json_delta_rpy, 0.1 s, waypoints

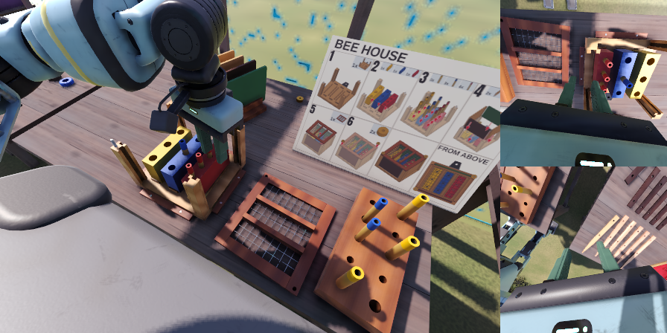R 440 -368 302, 0 0 -100, 70 -72 0, 48. L 403 231 175, 0 1 -100, 19 98 1, 29. Base. Head 29 52. Camera 188 36 482, 55 30 -78, 48 -88 0

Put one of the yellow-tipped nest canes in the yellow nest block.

{"right": {"position": {"x": 0.7, "y": 0.0, "z": -0.5}, "rotation": {"roll": 0.2, "pitch": -0.3, "yaw": -0.1}}, "left": {"position": {"x": -11.3, "y": -59.8, "z": 0.5}, "rotation": {"roll": -0.3, "pitch": -0.1, "yaw": -13.8}}, "base": {"forward": -0.1, "left": -0.2, "turn_left": 0.0}, "head": {"pan": -0.5, "tilt": -0.2}}
